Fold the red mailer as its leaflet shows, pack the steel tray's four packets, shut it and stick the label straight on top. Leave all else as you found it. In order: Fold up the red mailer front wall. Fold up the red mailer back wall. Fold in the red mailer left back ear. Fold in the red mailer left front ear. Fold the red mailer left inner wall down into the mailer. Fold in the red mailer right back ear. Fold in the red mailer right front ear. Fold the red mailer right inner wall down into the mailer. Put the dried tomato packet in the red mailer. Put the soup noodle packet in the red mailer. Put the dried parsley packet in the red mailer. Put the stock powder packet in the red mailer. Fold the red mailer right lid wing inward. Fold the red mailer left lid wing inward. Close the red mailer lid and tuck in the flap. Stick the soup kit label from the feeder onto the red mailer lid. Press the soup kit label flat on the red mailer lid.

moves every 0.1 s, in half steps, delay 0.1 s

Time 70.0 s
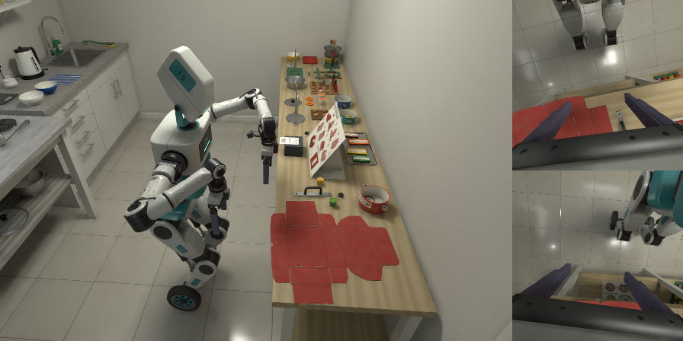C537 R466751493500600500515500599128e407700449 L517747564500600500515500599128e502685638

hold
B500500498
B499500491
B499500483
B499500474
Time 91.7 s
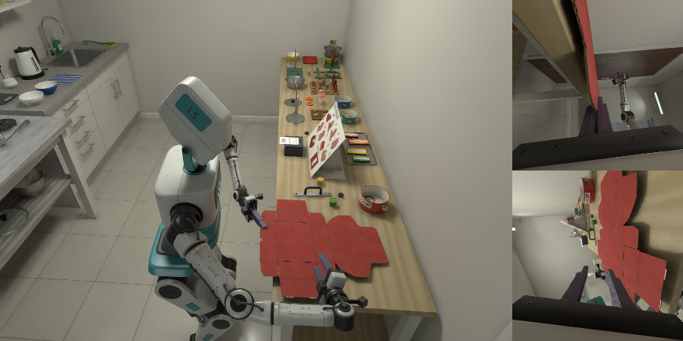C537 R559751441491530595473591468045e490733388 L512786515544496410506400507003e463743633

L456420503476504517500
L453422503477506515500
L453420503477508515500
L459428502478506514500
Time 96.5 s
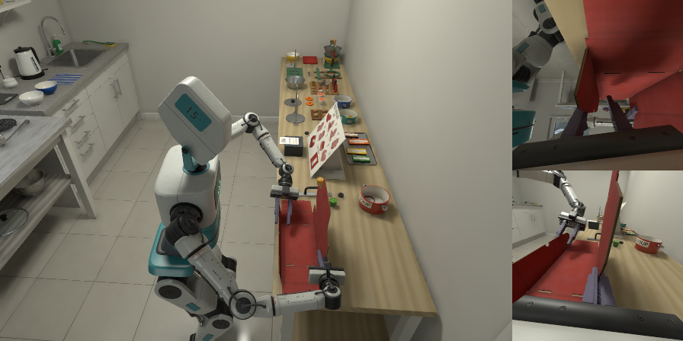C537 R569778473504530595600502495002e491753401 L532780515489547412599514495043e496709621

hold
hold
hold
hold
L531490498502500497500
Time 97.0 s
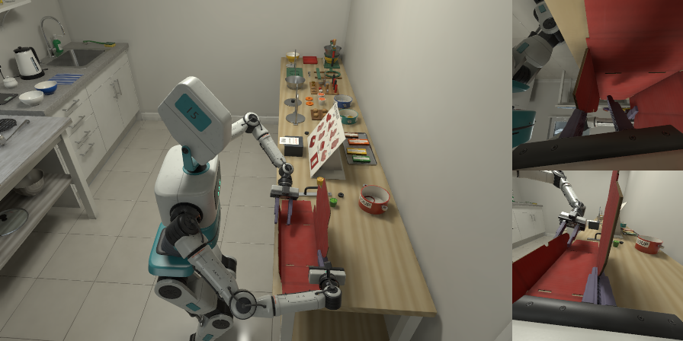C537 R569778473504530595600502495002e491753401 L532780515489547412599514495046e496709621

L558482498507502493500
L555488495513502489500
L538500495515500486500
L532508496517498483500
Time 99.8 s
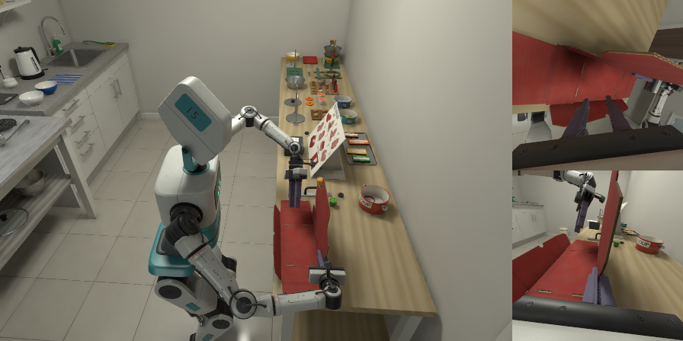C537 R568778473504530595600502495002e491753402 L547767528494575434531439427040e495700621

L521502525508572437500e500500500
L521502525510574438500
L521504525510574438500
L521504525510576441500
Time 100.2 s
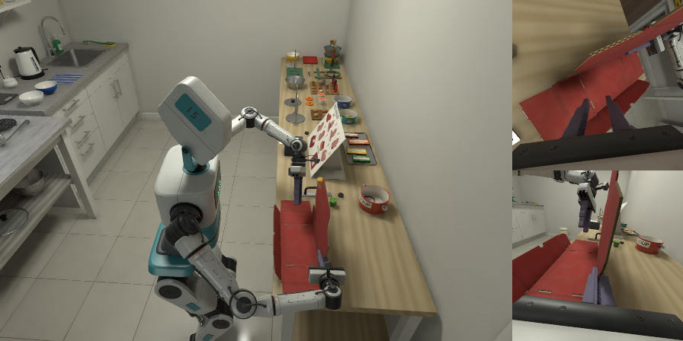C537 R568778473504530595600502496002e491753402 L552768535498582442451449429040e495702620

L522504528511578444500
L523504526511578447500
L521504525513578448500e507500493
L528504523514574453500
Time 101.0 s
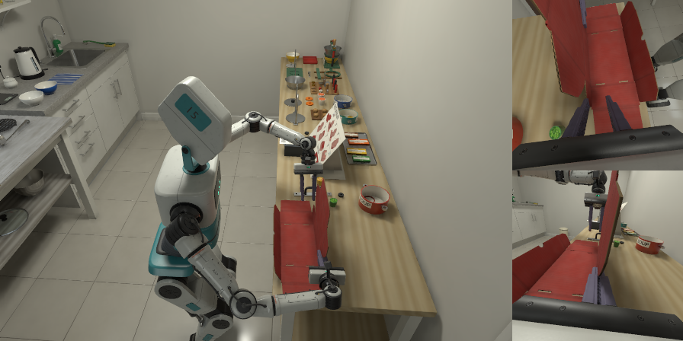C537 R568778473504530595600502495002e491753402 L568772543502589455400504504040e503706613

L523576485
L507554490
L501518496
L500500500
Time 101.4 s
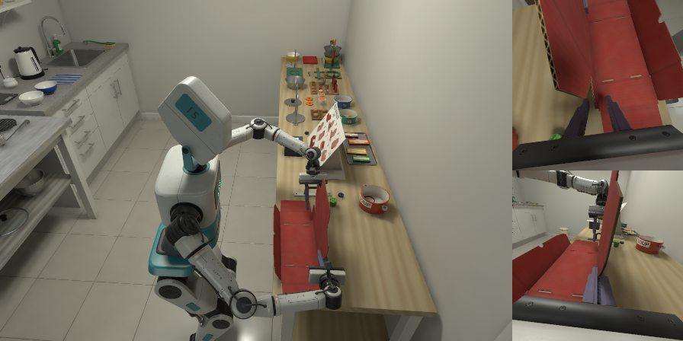C537 R568778473504530595600502496002e491753402 L571783541502590456400505504040e506711609

hold
hold
hold
L474504499499494487500
L447506494500488476500e445482566
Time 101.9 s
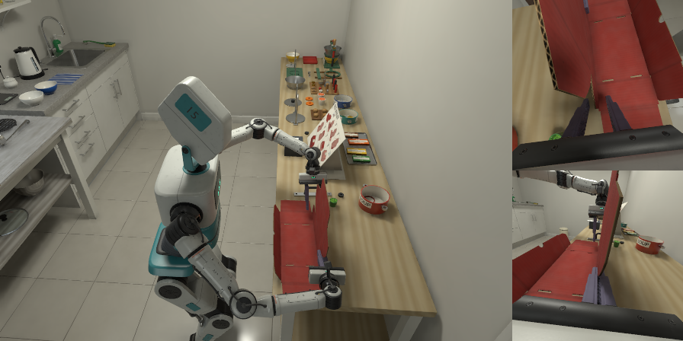C537 R568778473504530595600502496002e491753402 L569783541507590456400508502040e503710613

L436502486500486473500e445476559
L439500471502488477500
L446500456505490479500
L455500446509492484500
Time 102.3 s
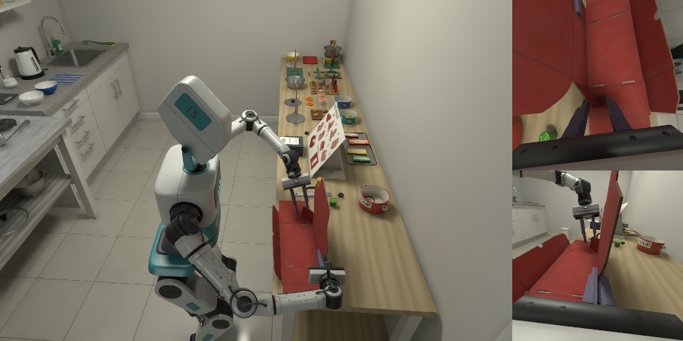C537 R568778473502531595600502497002e492752402 L556783535528587460404528493040e495705622

L470498439514496488500
L486498438520496490500
L506498437527496490500
L524498439536498491500e572466379
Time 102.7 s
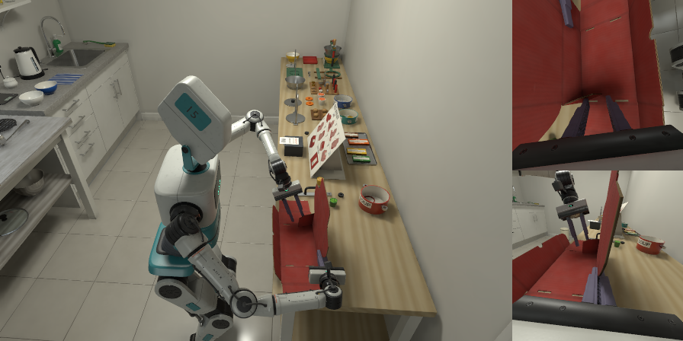C537 R568778473503531595600502496002e492752402 L552783524537589471407536494040e502702614

L542498449539500494500e563466365
L550500462537500497500
L535500478524500498500
L509496494510500500500
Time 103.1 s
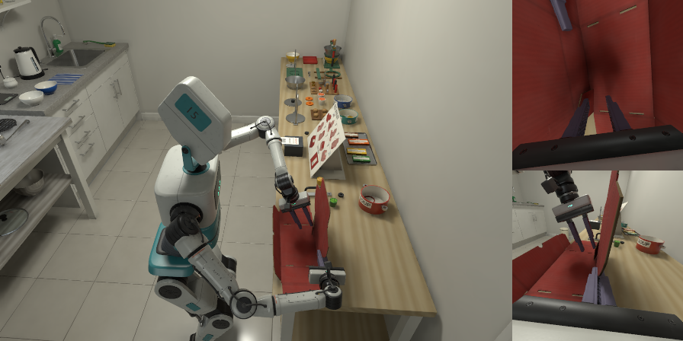C537 R568778473504531595600502495002e491753402 L561783513541591498409541504039e516696584

L474468506501502508500
L442436515499500519500
L427430529500500524500
L422446543501500526500
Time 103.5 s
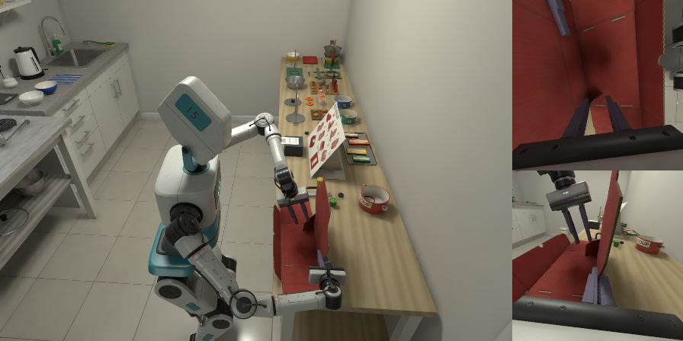C537 R568778473504531595600502495002e491753402 L551772517530595498405530505040e512690589

L418466556501500526500
L410484566500500527520
L407496568501500526500e462496566
L403502566502500521500e459496564
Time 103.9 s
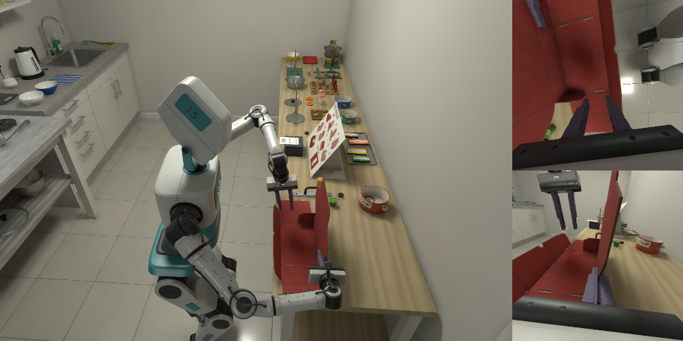C537 R568778473504531595600502496002e491753402 L532767530513599499401513505040e505688603

L401506562503500517500
L404512559499500514500
L416528548497500510500
L436550538496500505520
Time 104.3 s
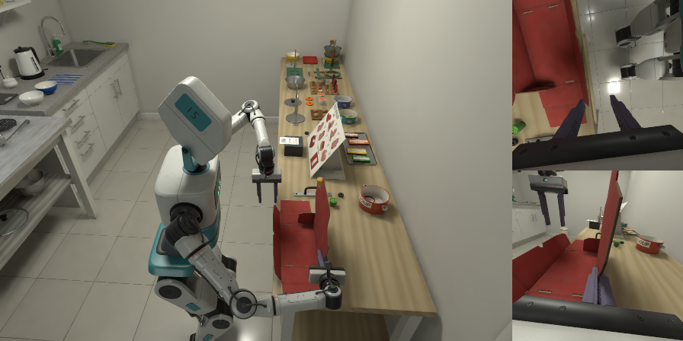C537 R568778473504531595600502496002e491753402 L513770542504600498400504505060e496690616

L468572521492500497500
L503584507487498488500e484546526
L543576499485498479500
L573556494484498474500
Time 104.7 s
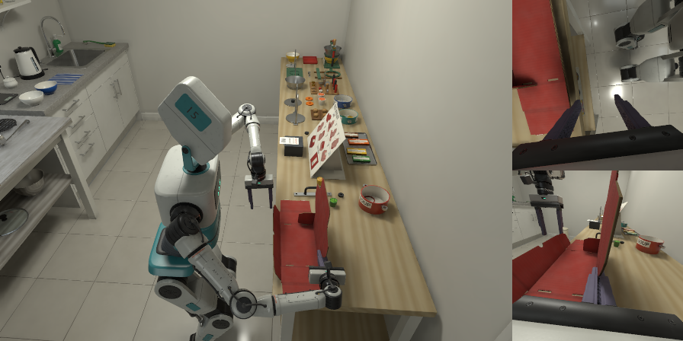C537 R568778473504531595600502496002e491753402 L513786545512599490401512504080e492700623

L580532484490498480500
L572514475495498489500
L556512459500500500500
L544514446505500506500e566492429
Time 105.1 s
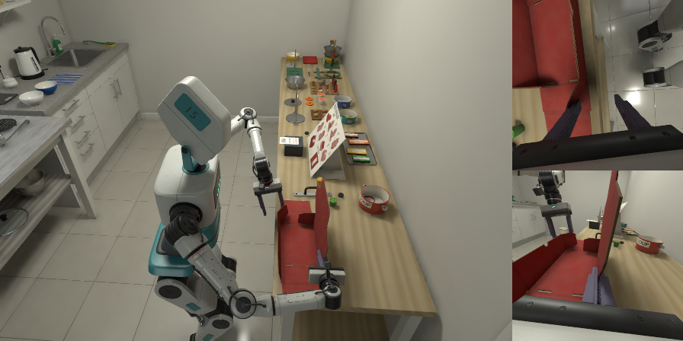C537 R568778473504531595600502495002e491753402 L528791540522596485403522502080e497704620

L533498433511502508500e573480409
L517488431516502512480
L506482430516502516500
L497476432515502521460
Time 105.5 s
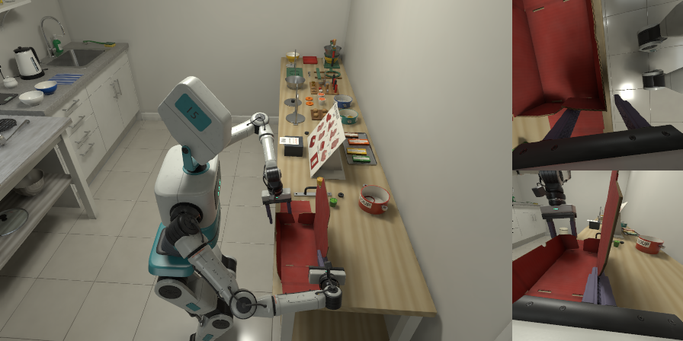C537 R568778473504531595600502496002e491753402 L532790527515599494401515504078e508701604

L495476452510500520500
L497480470503500517471
L498488489499500512500
hold
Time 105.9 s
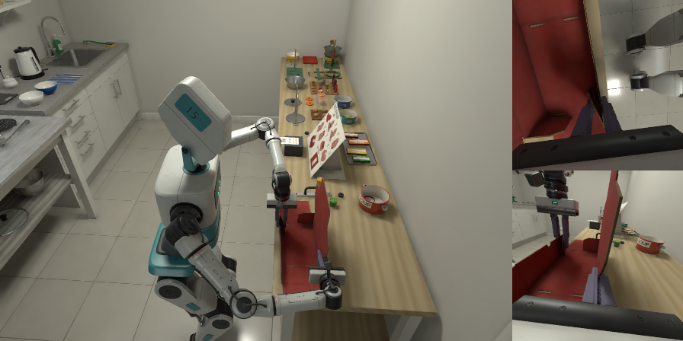C537 R568778473503531595600502496002e491753402 L531785518501600500400501505018e515699589

hold
L500500500500502500531
L500496500
L500492500500500500500
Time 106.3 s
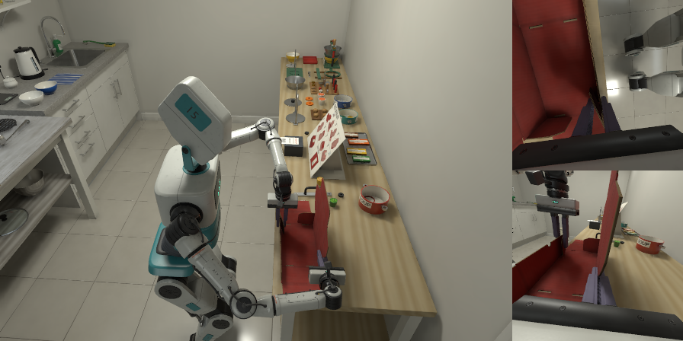C537 R568778473503531595600502496002e491753402 L531784517500600500400500506030e515699588

L500492500
hold
hold
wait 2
L504452501490500500500
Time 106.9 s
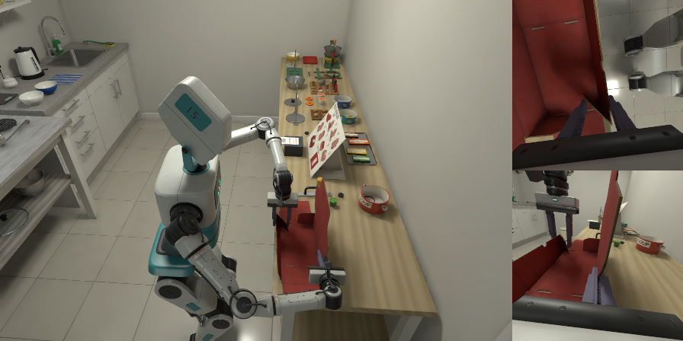C537 R568778473503531595600502496002e491753402 L531783517500600500400500505050e515698589

L505406506478500499540
L497406528472500497500
L487436549472498495500e436492609
L476470574473496490500e413510625
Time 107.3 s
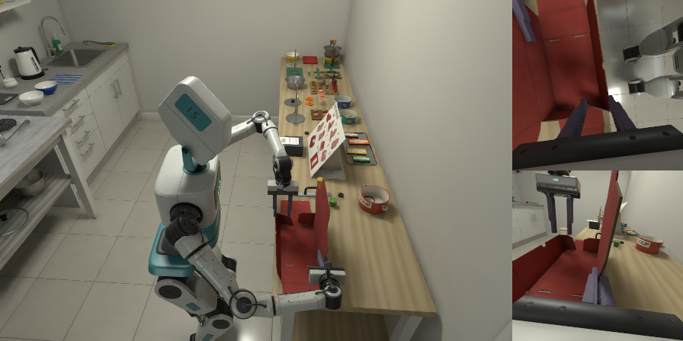C537 R568778473504531595600502496002e491753402 L531767522502599484400503505049e505695607

R500502500501500498500 L466496591472496487500
R499490494508500499500 L458520593473496486500
R499474487517500500500 L453534589473494486500
R500464483523500499500 L451546585475492487500
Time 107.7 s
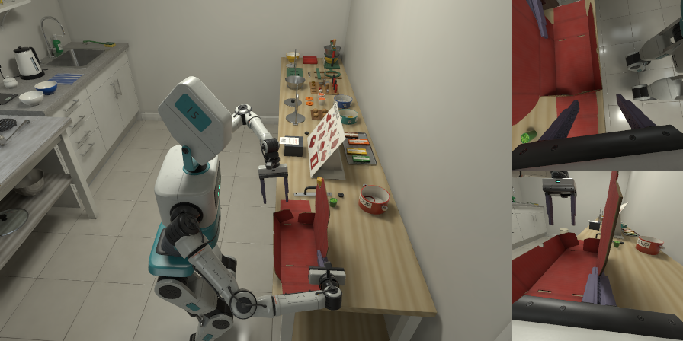C537 R568777473503529596600502496002e491753402 L525766538511593466401512501090e485702629

R499464484522500496500 L454550585475492487500
R501464486521500498500 L473556579479494488500
R501468486521500498500 L500554569486494492500
R501480491514500498500 L547536541492496497500
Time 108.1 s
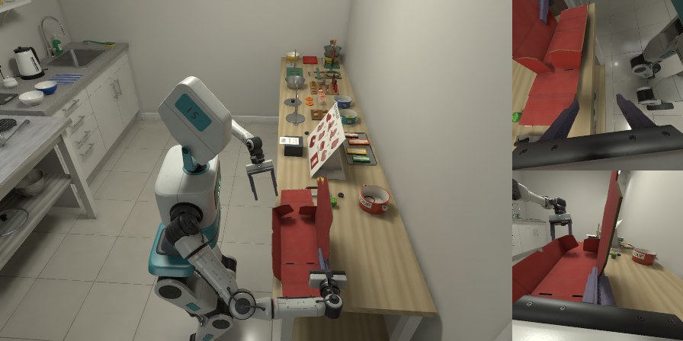C537 R568768469504511599600502496002e491755403 L516779558524583449403523492090e443714643

L588514511
L606502497
R500504500 L598496494e595490485
R500514507493500500500 L555486488500500500500e554490490
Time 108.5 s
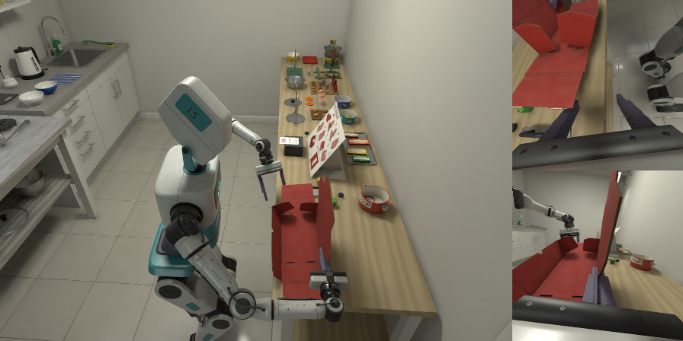C537 R568767468504508600600502496002e491754403 L534782560524581447403523491090e461713640

R499528514484500501500e501498498 L514474483497500500500e521490495
R498532516480500500500e500496490 L495470479496502502500
R498534516480500500500 L493470475495504504529
R501534516478500499500 L494472474493504507500
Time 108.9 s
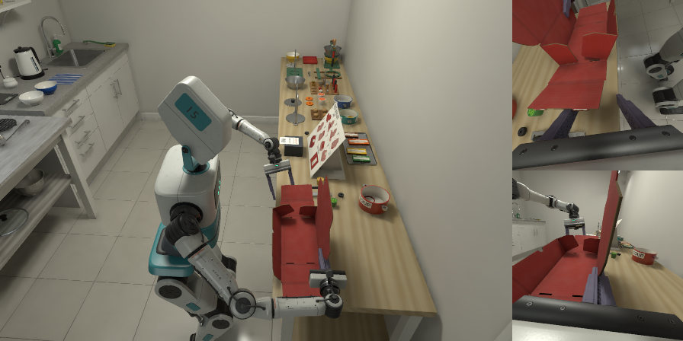C537 R568772470504518598600502496002e491754402 L538777557523581446403522491090e464711640

R502532514478500499500 L494474471492504504500
R501520508486500499500 L489488453490502483500
R499508502 L485498432487498463500
L482500433487496463500
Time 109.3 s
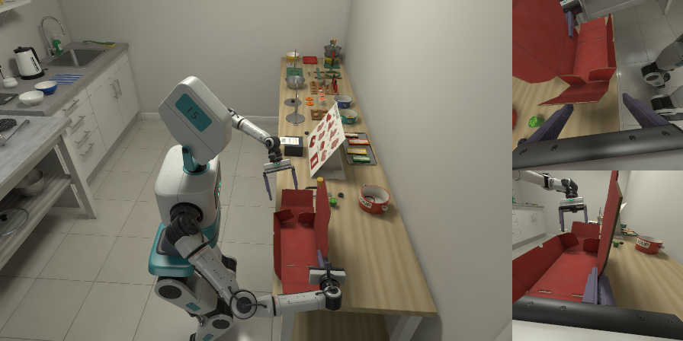C537 R569778473504530595600502495002e491752401 L537773550523577440403523492119e465711639

L485500445489496470500
R500504500 L488502452491496471500
L489500447492496477472
L494496439496492485500
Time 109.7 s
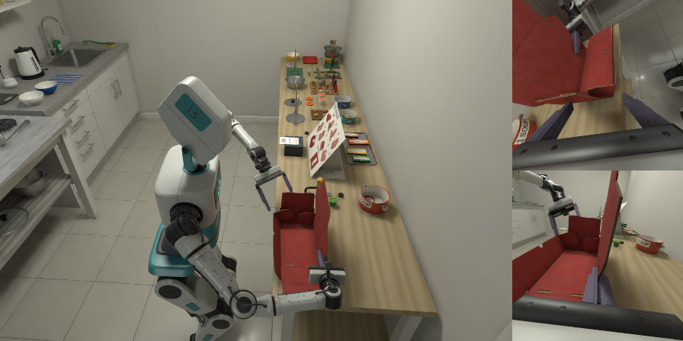C537 R568778473504531595600502495002e491752401 L533773536545562435413547485119e462715640

L508494444500496483460
L522494459506510475460
L524498473518522476460
L520502480533530489464
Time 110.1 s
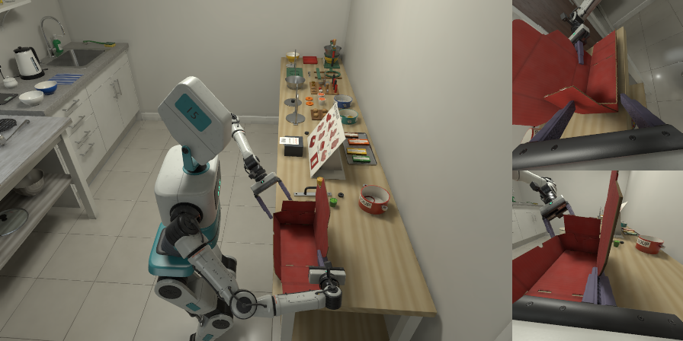C537 R568778473504531595600502495002e491752401 L535772525552556435421560489088e473718636

Re498500499 L514508483545532506475e584434459
L507510487554530517500e599414438
L497512493557520524471e599416421
L492514497555508527500
